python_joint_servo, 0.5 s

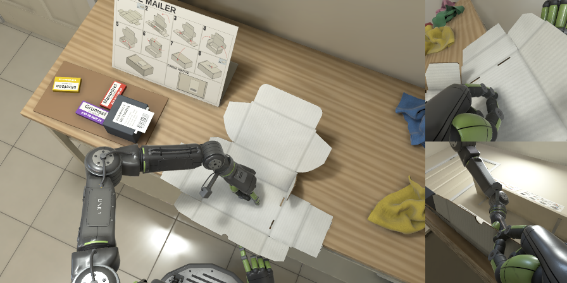R joints -38 0 -3 102 134 -50 -150, 285 -65 767, 79 46 -41, 25 37 89, 0, tips 33 78 95, 29 105 123, 5 40 64, -10 37 59, -22 38 54. L joints 72 32 -94 89 99 -48 -40, 448 31 812, -2 2 -100, -2 100 2, 0, tips 32 -78 95, 29 -110 121, 5 -40 64, -10 -37 59, -22 -37 55. Torso joints 409. Base. Camera 117 -10 2058, 34 14 -93, 37 -93 0
right.servo_j([-0.664, 0.007, -0.053, 1.776, 2.331, -0.876, -2.622])
right.gripper.move(0.000)
right.move_thumb(0.033, 0.078, 0.095)
right.move_index(0.029, 0.105, 0.123)
right.move_middle(0.005, 0.040, 0.064)
right.move_ring(-0.010, 0.037, 0.059)
right.move_little(-0.022, 0.038, 0.054)
left.servo_j([1.256, 0.552, -1.633, 1.557, 1.722, -0.831, -0.703])
left.gripper.move(0.000)
left.move_thumb(0.032, -0.078, 0.095)
left.move_index(0.029, -0.110, 0.121)
left.move_middle(0.005, -0.040, 0.064)
left.move_ring(-0.010, -0.037, 0.059)
left.move_little(-0.022, -0.037, 0.055)
torso.move(0.409)
base.move(0.000, 0.000, 0.000)

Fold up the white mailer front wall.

right.servo_j([-0.664, 0.089, -0.151, 2.057, 2.155, -0.495, -2.427])
right.move_index(0.028, 0.110, 0.121)
left.servo_j([1.259, 0.543, -1.651, 1.553, 1.704, -0.843, -0.691])
left.move_thumb(0.033, -0.078, 0.095)
left.move_index(0.029, -0.102, 0.123)
left.move_ring(-0.010, -0.038, 0.059)
left.move_little(-0.021, -0.037, 0.055)
